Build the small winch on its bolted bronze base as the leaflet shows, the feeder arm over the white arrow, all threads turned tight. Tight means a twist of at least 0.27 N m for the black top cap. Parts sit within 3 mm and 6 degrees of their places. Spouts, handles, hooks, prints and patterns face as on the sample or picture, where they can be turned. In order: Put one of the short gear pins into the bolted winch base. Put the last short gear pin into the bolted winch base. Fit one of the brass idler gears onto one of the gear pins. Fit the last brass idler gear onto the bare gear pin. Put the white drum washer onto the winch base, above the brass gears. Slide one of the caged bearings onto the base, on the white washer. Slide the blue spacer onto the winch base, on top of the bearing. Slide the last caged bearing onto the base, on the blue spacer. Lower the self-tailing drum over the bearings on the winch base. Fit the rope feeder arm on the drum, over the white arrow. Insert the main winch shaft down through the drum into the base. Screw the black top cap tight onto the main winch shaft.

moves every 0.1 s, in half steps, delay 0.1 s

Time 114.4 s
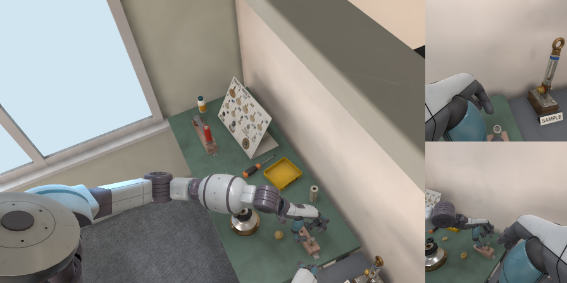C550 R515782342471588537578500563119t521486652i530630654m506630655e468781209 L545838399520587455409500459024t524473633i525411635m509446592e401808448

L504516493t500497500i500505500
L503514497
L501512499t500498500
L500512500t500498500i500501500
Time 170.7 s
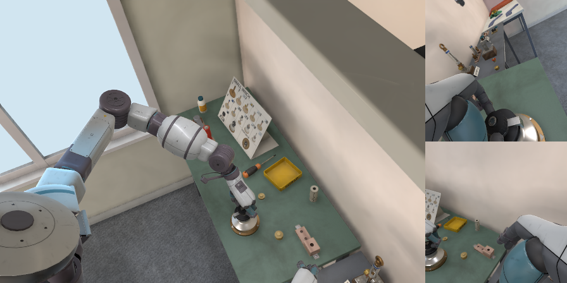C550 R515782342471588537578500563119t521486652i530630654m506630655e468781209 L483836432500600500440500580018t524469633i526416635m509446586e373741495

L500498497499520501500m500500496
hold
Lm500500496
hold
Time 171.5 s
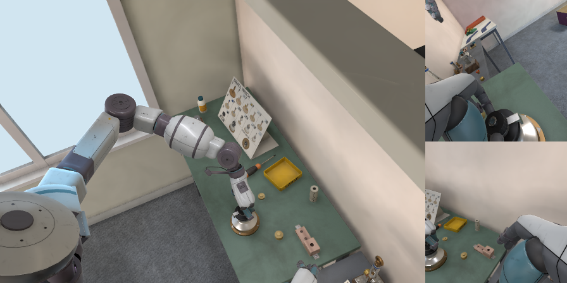C550 R515782342471588537578500563119t521486652i530630654m506630655e468781209 L484836431500600500467500594018t524469633i525416635m509444579e379745493

L500500494500576503500
L498500496500564500500
L497500497500542500500e542502485
L497500500501520501500
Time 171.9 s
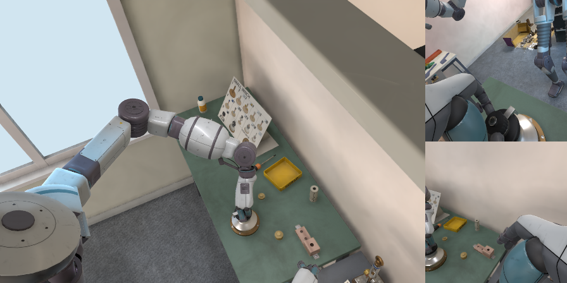C550 R515782342471588537578500563119t521486652i530630654m506630655e468781209 L484837431500600499512501599019t525469633i525416635m509444579e391747489

L497500500
hold
hold
L497500500500514500500
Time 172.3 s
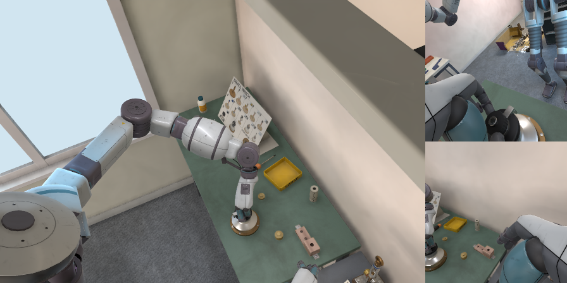C550 R515782342471588537578500563119t521486652i530630654m506630655e468781209 L484837431500600499514501599019t525469633i525416635m509444579e392747488

L496500499500530500500
L496500499501544501500
L496500499503556500500e550496476
L496500499503560500500
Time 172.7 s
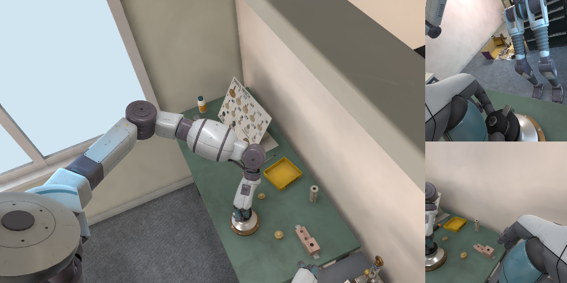C550 R515782342471588537578500563119t521486652i530630654m506630655e468781209 L484837430500600499543501590019t527469633i525416635m509444579e399748485

L494500500501560501500
L493502502501552501500e542494479
L493500502503540500500
L494500503503522500500t496478491
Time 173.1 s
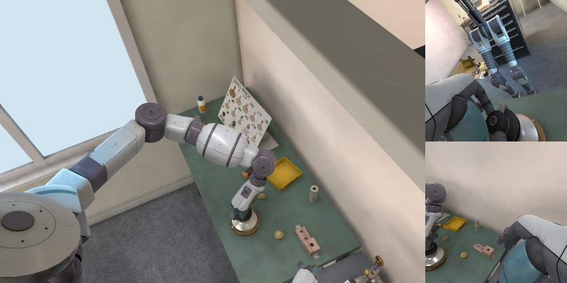C550 R515782342471588537578500563119t521486652i530630654m506630655e468781209 L483837429500600500572500570019t530469633i525416635m509444579e408747480

L496500504501510501500
hold
hold
L493502504503520500500
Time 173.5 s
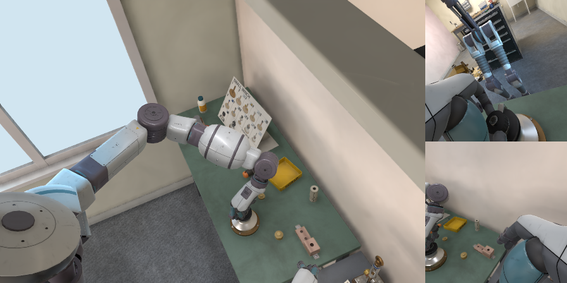C550 R515782342471588537578500563119t521486652i530630654m506630655e468781209 L483837429499600500574501567019t530469633i525416635m509444579e409747480

L493502504501538499500
L493500504501544499500
L492502506503542500500t494478491i505523489e524488487
L493502507503530500500
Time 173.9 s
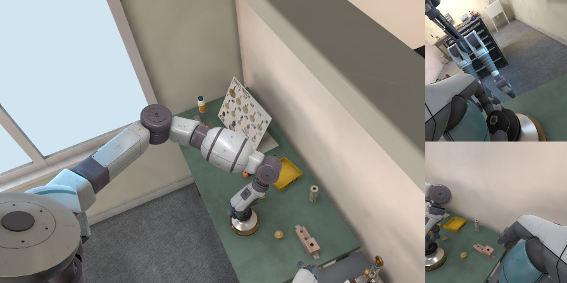C550 R515782342471588537578500563119t521486652i530630654m506630655e468781209 L483837429500600500589500546019t532469633i525416636m509444579e413746477

hold
hold
Lt490478490
Lt492484494i502518492
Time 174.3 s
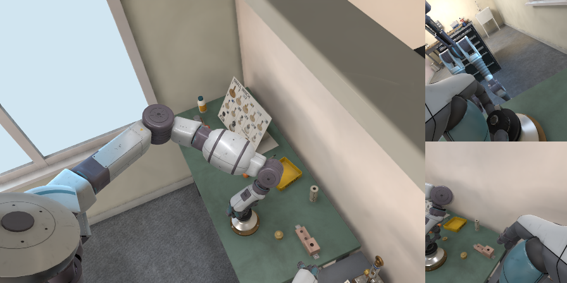C550 R515782342471588537578500563119t521486652i530630654m506630655e468781209 L483837429500600500590500543019t532469634i526416636m509444579e414745476

Lt497494498i501507498
Lt500501500i501500500
L495502509t500501500i501499500
hold
Lt499501500i501499500
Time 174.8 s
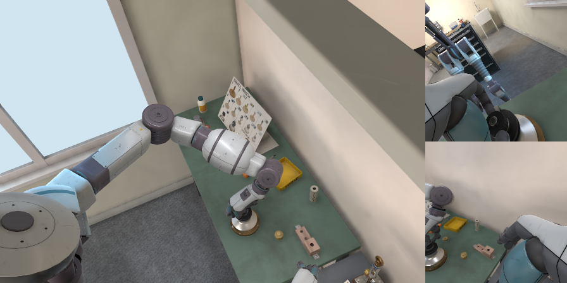C550 R515782342471588537578500563119t521486652i530630654m506630655e468781209 L482837430500600500591500541021t533471634i526414636m509444579e414745477

Lt499503500i500497500
Lt497507501i499492500m500501504
Lt494508501i498491499m500502508
Lt493503500i498492499m500502509
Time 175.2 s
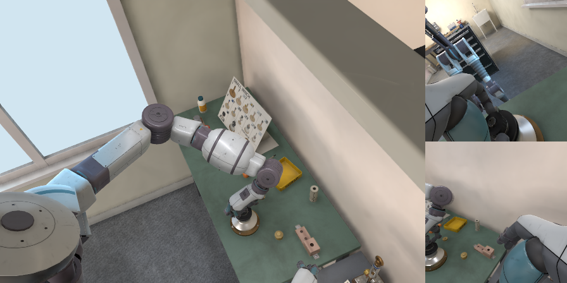C550 R515782342471588537578500563119t521486652i530630654m506630655e468781209 L482837430500600501591500540030t530477635i525408635m509445583e414745477

Lt495499499m500501508
Lt497497499i499498500m500500506
L500498500i499500500
L500482500
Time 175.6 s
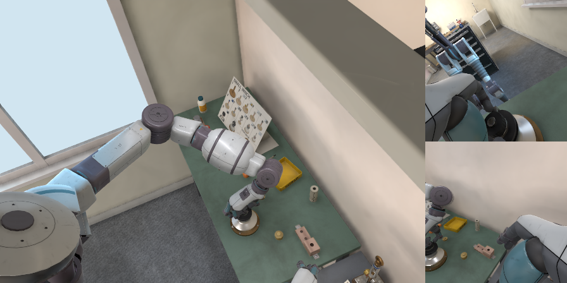C550 R515782342471588537578500563119t521486652i530630654m506630655e468781209 L482837430500600501591500540030t525476634i524404634m509446592e414745477

L500466500500498500500i500502501
L494452503500492500500i500503501m500500501
L485448505500484500500e474474522
L468444516500476500500e451470534
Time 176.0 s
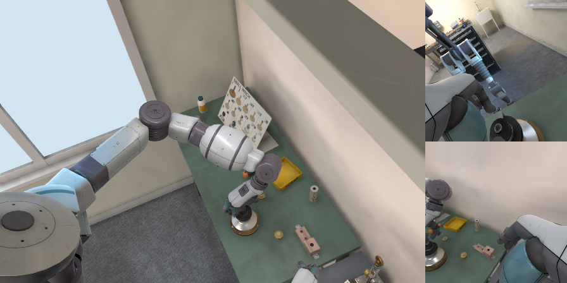C550 R515782342471588537578500563119t521486652i530630654m506630655e468781209 L481827430500600501589499546029t525476634i524407635m509446593e410741480

L451444525497470500500e429472543
L441450530497468500500
L441458530497470500500
L452470524499478501500
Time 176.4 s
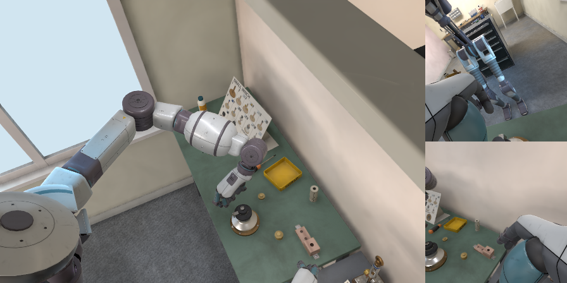C550 R515782342471588537578499563119t521486652i530630654m506630655e468781208 L470816436501600500576499564029t525476634i524407635m509446593e394736489

L466482518499486501500
L483492509
L494498503499498501500
hold
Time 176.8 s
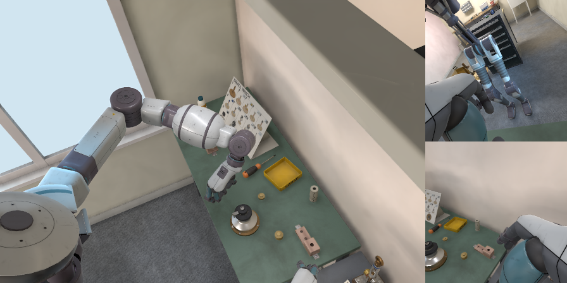C550 R515782342471588537578500563119t521486652i530630654m506630655e468781208 L465814439500600500572500569029t525476634i524407635m509446593e387735491

hold
hold
hold
hold
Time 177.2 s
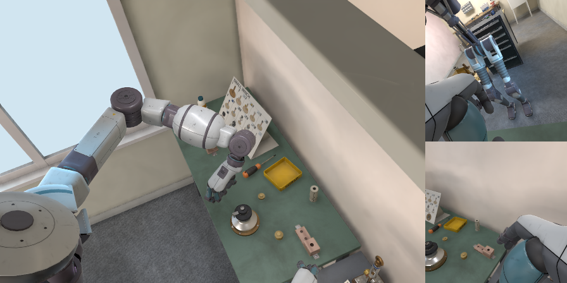C550 R515782342471588537578500563119t521486652i530630654m506630655e468781209 L465814439500600500572500569029t525476634i524407635m509446593e387735491

hold
hold
hold
hold
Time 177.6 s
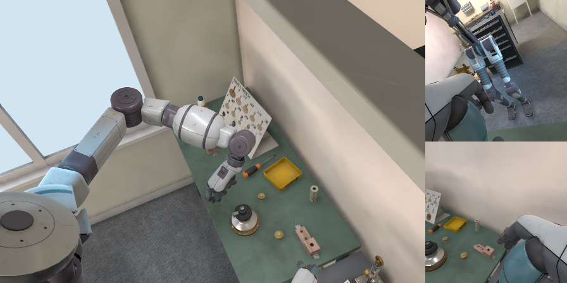C550 R515782342471588537578500563119t521486652i530630654m506630655e468781209 L465814438500600500572500569029t525476634i524407635m509446593e387735491

done
